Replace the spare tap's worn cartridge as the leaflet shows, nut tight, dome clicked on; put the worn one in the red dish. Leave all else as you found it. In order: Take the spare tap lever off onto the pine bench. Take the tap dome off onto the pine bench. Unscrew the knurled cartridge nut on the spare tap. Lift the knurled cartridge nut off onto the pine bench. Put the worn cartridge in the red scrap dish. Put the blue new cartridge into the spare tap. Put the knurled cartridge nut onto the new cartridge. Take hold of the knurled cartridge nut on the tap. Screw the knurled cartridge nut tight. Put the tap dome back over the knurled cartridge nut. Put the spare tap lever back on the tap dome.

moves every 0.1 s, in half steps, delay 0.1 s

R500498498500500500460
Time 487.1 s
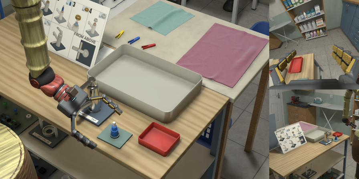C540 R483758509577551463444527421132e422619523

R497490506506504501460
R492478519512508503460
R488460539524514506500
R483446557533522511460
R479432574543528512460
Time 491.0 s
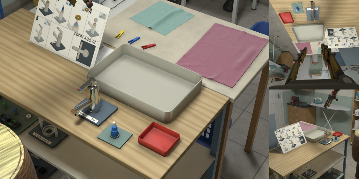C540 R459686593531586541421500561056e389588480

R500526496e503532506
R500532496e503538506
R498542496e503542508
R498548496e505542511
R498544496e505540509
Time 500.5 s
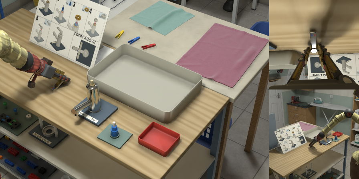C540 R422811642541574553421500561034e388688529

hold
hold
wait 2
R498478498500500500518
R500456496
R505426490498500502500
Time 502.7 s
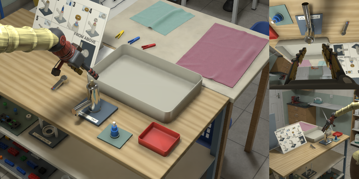C540 R459770598532585542421499561064e392664486

R503550494
R500538498500500500500
R500516496
hold
hold
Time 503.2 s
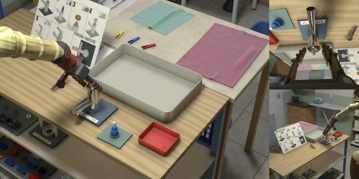C540 R460782595532586541421500561064e395666490

hold
R500498498
hold
hold
hold
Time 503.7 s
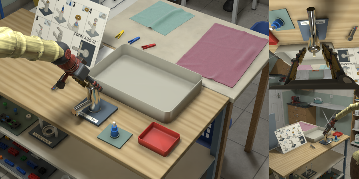C540 R460782595532586541421500561064e395666490

R498494498
R498494500500500500460
R500494500500500500460
R500496498500500500460
hold
R500496496500500500460
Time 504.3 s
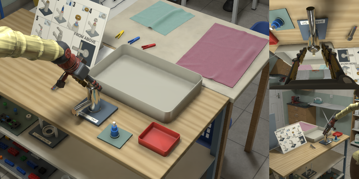C540 R460782596532586541421500561053e395666490

R500496498500500500460
R498496498500500500490
R498496498500500500490
R498496498500500500490
hold
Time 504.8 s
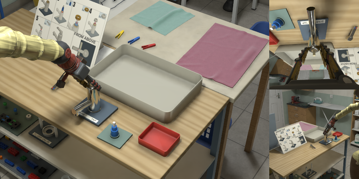C540 R461781595532586541421500561049e395666490

hold
hold
hold
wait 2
R500490498
R500484498
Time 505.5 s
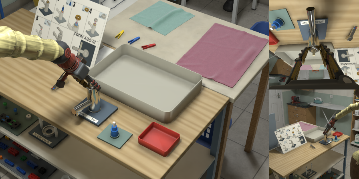C540 R460781596532586540421500561049e395666490

R498480498
R500476498
R500460498
R498446500
R489432509
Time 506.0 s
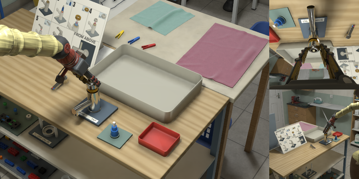C540 R460773596532586541421500561049e393665487

R474428524
R451448552
R431484572
R427526578
R434556568
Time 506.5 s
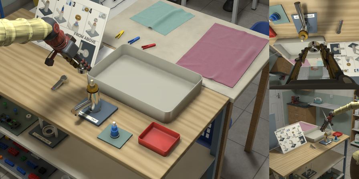C540 R448766609532586540421501562049e392665491

R451582550
R465602533
R472612524
R474612522e515530578
R478610518e515534578
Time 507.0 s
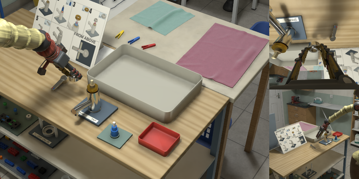C540 R438788619532586540421501561049e393670505

R485604513e513536574
R492586503
R496558498
R499534494
R501520494
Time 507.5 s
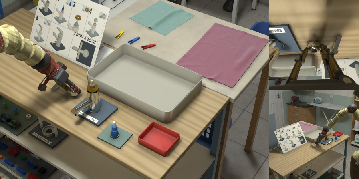C540 R436810622532586540421500561049e396677519

hold
R500502496
hold
hold
R498498496500500500513
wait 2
R500498498
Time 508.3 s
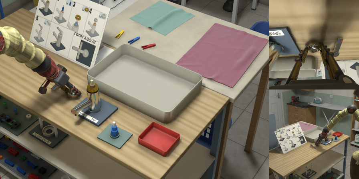C540 R436811621532586541421500561049e396678520

hold
hold
hold
hold
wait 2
R500478498500502502500
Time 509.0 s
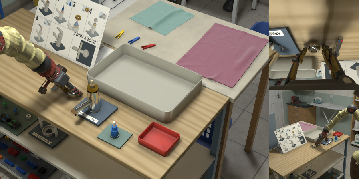C540 R436812621532586541421500561062e396679520

R500454496498506504500
R505422494497514506500
R507406489495520510500
R512404483493526515500
R516410479490532521500
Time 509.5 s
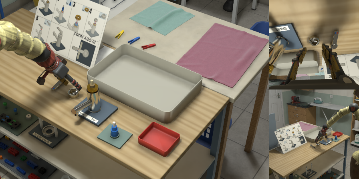C540 R437799621532588536426498568062e395673515

R520416478490536523500
R522418476488536521500
R522420474488534521500
R525422472490536521500
R534436463490536521500
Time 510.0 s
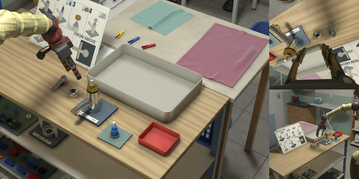C540 R441778615523595520449494586062e396670509

R542450454488536521500
R556470441488536521500
R564486434488536521500
R564510432490534519500
R558530439490532517500
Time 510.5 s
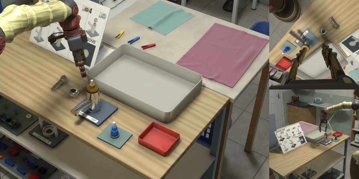C540 R455768602507600505482496598062e404670508

R536550461493524511500
R514562483495514508500
R498554496
R498538498
R500518496
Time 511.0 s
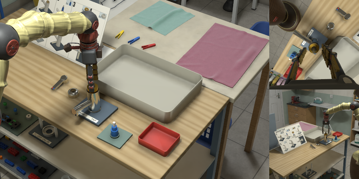C540 R461780596499600500496500600062e410673512

hold
R500496498500500500500
hold
hold
hold
